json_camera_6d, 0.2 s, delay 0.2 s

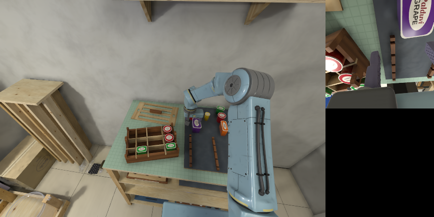R 150 77 835, 0 73 68, 100 3 -4, 64. Camera 740, 0 -73 -68
{"arm": {"position": [0.150, 0.077, 0.835], "rotation": [0.050, -0.679, 0.733, 0.999, 0.035, -0.035], "gripper": 0.064}}

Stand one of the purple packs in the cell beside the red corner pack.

{"arm": {"position": [0.189, 0.071, 0.841], "rotation": [0.092, -0.677, 0.730, 0.996, 0.065, -0.065], "gripper": 0.064}}
